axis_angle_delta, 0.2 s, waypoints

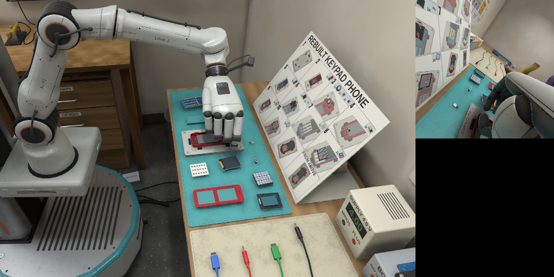R 670 -122 20, 4 -25 -97, 13 -96 25, 0, tips 25 53 153, 25 84 157, 9 61 105, -14 57 94, -30 55 84. Base. Camera 564 -819 704, 4 72 -69, 100 -3 2

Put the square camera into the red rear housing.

position: 0.0 0.0 0.2; rotation: -0.93 0.37 -0.04 0.6; gripper: 0.4; thumb: -0.1 -0.5 0.2; index: 0.0 0.0 0.0; middle: 0.0 0.0 0.0; ring: 0.0 0.0 -0.1; little: 0.0 0.0 0.0
base: 0.0 0.0 0.0
